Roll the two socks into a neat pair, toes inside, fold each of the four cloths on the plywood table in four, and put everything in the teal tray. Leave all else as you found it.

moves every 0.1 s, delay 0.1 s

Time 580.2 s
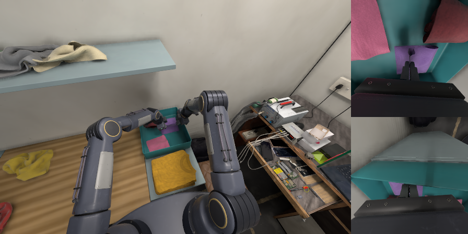C547 R501685404463592515528526408006e533576339 L479684397525591533471474592004e435591316

R502500494 L501499494
R502497493 L500497493
R503494493 L499494492
R505490494 L497490491
R506487494 L496487491
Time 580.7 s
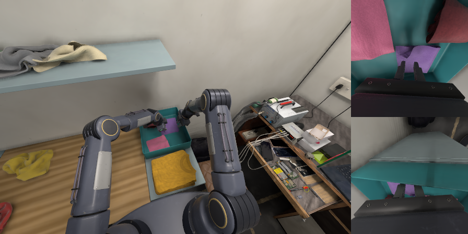C547 R502684401464592515528526407022e535574338 L479683394525591533471474592022e434589315

R506484493 L497485490
R506482492500500500503 L498483489
R505480490 L500480488
R504478488500500500504 L501478487500500500504
R504475486 L503475486
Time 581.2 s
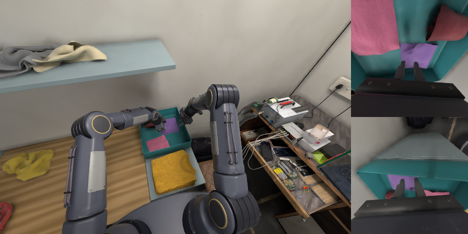C547 R506674397463592515528526408026e538565333 L478673388525591534471474592022e432577310

R505473484 L504473484500501500506
R504469482e502476480 L506469483e495478487
R503469482e501477480 L505469483
R502480488500500500503 L503479488
R501492495
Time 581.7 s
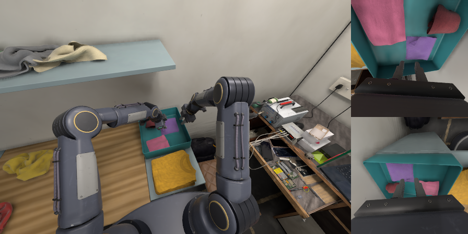C547 R508661390463592515528526408029e540555325 L480660381525591534472474592028e431568305

hold
hold
hold
hold
R500493481498500500500 L500504506498499501494
R501487465496500499500 L500510514497499503488
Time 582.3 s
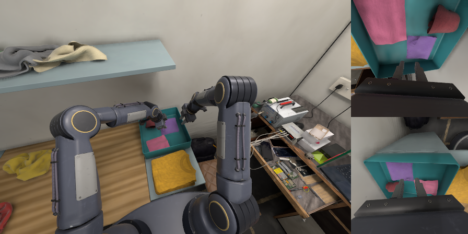C547 R508660389463592514528526407029e541552322 L481660381525591533472474592028e431567304

R502484458495500498500 L501514516496499504500
R501485460495500498500 L501515514497499504482
R501486461495499498500 L501517514497498504500
R501487463494499499500 L501517514497499503500
R501487465495500499500e501487479 L502519514497499503500
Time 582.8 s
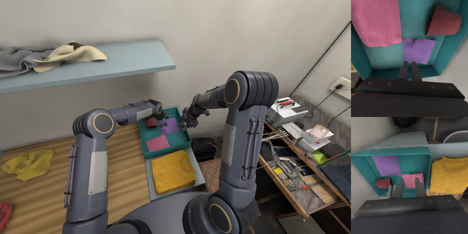C547 R509653370466594507529518406029e543543311 L481667389518594528471478593010e437576311

R501487465496500498500 L501523513496499504496
R501487465496500498500 L502526512496499504500
R501488467495500499500 L502526512496499504495
R501490471495500499500 L502525509496499503500
R501490473496500499500 L501524506497499503500
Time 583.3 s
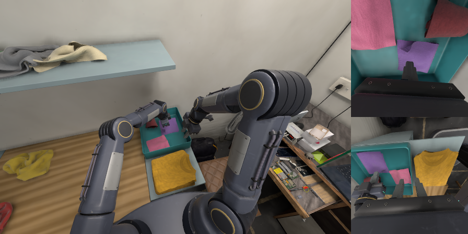C547 R510647352468595500529509405029e546536299 L482680396512597520471484594000e447593317

R500491476497500499500 L499521502
R500492478497500499500 L499518499500500501500
R500493481497500499500 L497514498
R500494485 L496511497
R500495487498499499500 L495506496
